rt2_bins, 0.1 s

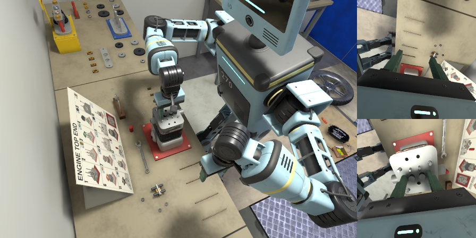R 419 6 208, 0 0 -100, 100 0 0, 52. L 397 330 277, 0 0 -100, 100 1 0, 70. Base. Camera 653 502 920, -30 -51 -81, -91 40 8

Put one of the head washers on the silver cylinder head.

0 128 128 131 128 128 128 135 128 128 128 128 128 128 93 128 128 128
